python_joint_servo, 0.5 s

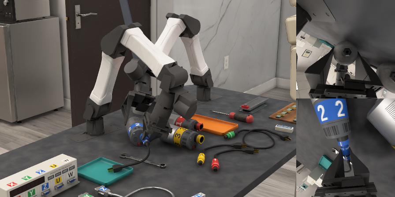R joints 7 22 99 77 103 44, 315 -277 48, -27 -27 -93, 52 77 -37, 20. L joints 84 25 109 0 118 47, 162 -196 34, 53 -59 -60, 52 79 -32, 65. Camera 1443 -1304 661, -70 65 -30, 68 74 -1
right.servo_j([0.127, 0.392, 1.723, 1.340, 1.804, 0.772])
right.gripper.move(0.020)
left.servo_j([1.469, 0.429, 1.901, -0.007, 2.057, 0.826])
left.gripper.move(0.065)

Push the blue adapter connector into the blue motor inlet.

right.servo_j([0.130, 0.381, 1.723, 1.355, 1.795, 0.774])
right.gripper.move(0.035)
left.gripper.move(0.055)
